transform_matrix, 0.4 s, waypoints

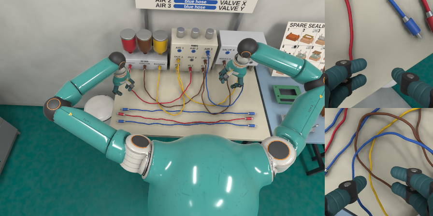R 457 -160 173, 7 -1 -100, 70 72 5, 31, tips 0 -24 145, 12 23 146, -12 24 147. L 464 349 73, 6 2 -100, -71 70 -3, 31, tips 0 25 146, 12 -23 147, -12 -24 147. Base. Camera -153 159 951, 51 -1 -86, 2 -100 2
right matrix: -0.714 0.697 0.074 0.457 0.698 0.716 -0.008 -0.160 -0.059 0.046 -0.997 0.173; gripper: 0.031; thumb: 0.000 -0.024 0.145; index: 0.012 0.023 0.146; middle: -0.012 0.024 0.147
left matrix: -0.702 -0.710 0.058 0.464 -0.710 0.704 0.016 0.349 -0.052 -0.030 -0.998 0.073; gripper: 0.031; thumb: 0.000 0.025 0.146; index: 0.012 -0.023 0.147; middle: -0.012 -0.024 0.147
base: 0.000 0.000 0.000

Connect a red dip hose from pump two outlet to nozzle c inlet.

right matrix: -0.337 0.941 0.035 0.393 0.941 0.338 -0.021 -0.235 -0.031 0.026 -0.999 0.111; thumb: 0.000 -0.024 0.146; index: 0.012 0.023 0.147; middle: -0.012 0.023 0.147
left matrix: -0.324 -0.946 0.035 0.401 -0.946 0.324 0.019 0.350 -0.029 -0.027 -0.999 0.061; gripper: 0.032; index: 0.012 -0.024 0.147
